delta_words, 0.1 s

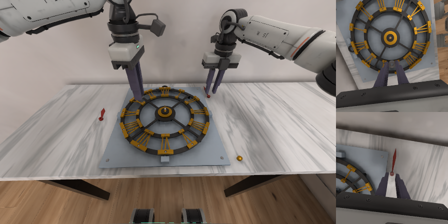R 205 314 449, 0 100 0, 100 0 2, 23. L -103 242 325, 0 100 0, -9 0 -100, 23. Base. Head 0 46. Camera 354, 0 72 70, 100 0 0

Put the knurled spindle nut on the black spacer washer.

L right 59 down 7 near 9 ccw 2 close 13 B500500500 E500500
